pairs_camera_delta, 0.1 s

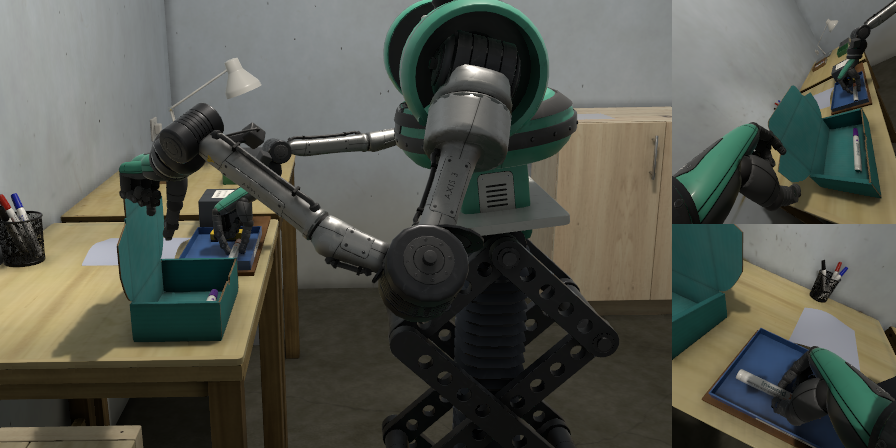R -211 50 1670, 9 100 -4, -100 9 1, 5, tips 15 31 125, 16 58 126, 6 44 74, -10 40 66, -21 39 59. L -256 -8 1173, -18 83 52, 54 53 -65, 30, tips 15 -15 125, 16 -78 125, 6 -44 74, -10 -40 66, -22 -39 59. Base. Camera 520, -2 -96 -27

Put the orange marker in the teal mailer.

R: position x=+1 y=+2 z=+0 rotation rx=+0.0 ry=+0.1 rz=-0.3 grip=-5 thumb thumb_x=+1 thumb_y=+12 thumb_z=-4 index index_x=+2 index_y=-10 index_z=-4 middle middle_x=+1 middle_y=+0 middle_z=-3 ring ring_x=+0 ring_y=+0 ring_z=-2 little little_x=+1 little_y=+0 little_z=-2 | L: position x=+0 y=+0 z=+0 grip=+1 thumb thumb_x=+0 thumb_y=+0 thumb_z=+0 index index_x=+0 index_y=+0 index_z=+0 middle middle_x=+0 middle_y=+0 middle_z=+0 ring ring_x=+0 ring_y=+0 ring_z=+0 little little_x=+0 little_y=+0 little_z=+0 | base forward=+0 left=+0 turn_left=+0.0
